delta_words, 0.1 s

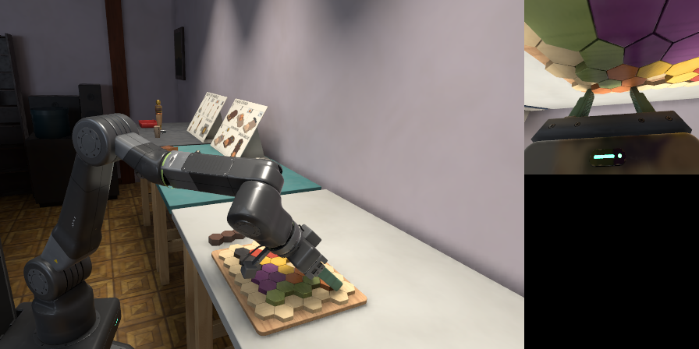R 138 387 598, 65 71 29, -41 0 91, 67. Camera 1245, 1 29 96, 100 -3 0

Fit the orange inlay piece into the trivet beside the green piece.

R right 0 tipaway 0 open 9
